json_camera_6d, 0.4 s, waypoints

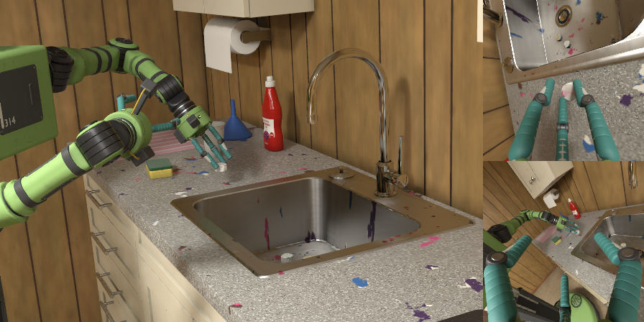R -180 -76 1442, 25 -21 95, 97 -3 -26, 102. L -51 -4 1893, 60 80 -6, -71 50 -49, 35. Camera 1478, -7 -96 -27
{"right": {"position": [-0.180, -0.076, 1.442], "rotation": [-0.078, -0.978, -0.192, 0.966, -0.027, -0.257], "gripper": 0.102}, "left": {"position": [-0.051, -0.004, 1.893], "rotation": [0.362, -0.339, -0.868, -0.712, 0.501, -0.492], "gripper": 0.035}}

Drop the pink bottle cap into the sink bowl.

{"right": {"position": [-0.179, -0.075, 1.442], "rotation": [-0.078, -0.978, -0.193, 0.966, -0.026, -0.257], "gripper": 0.102}, "left": {"position": [0.048, 0.057, 1.778], "rotation": [0.405, -0.347, -0.846, -0.675, 0.511, -0.532], "gripper": 0.027}}
